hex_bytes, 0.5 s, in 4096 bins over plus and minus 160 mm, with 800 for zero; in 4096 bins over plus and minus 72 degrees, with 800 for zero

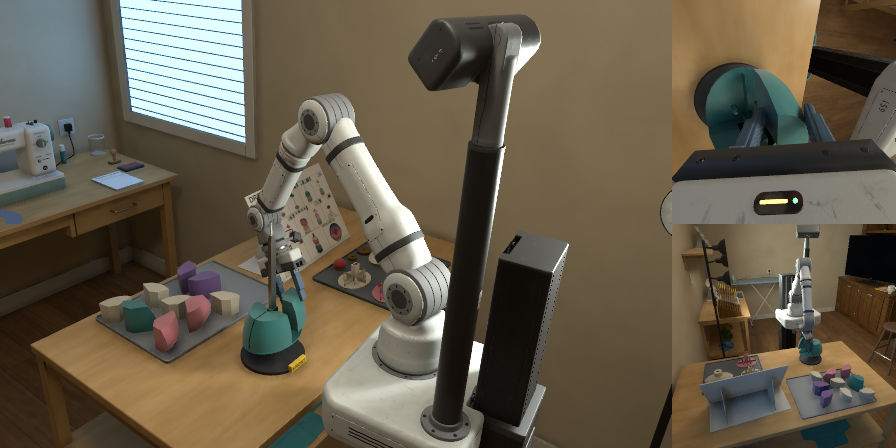R -82 815 1298, 35 87 -34, 80 -47 -38, 50. Base. Camera 977, 2 42 91, 100 -4 0

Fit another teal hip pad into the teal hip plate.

7DA75D8798487D7820982800800800
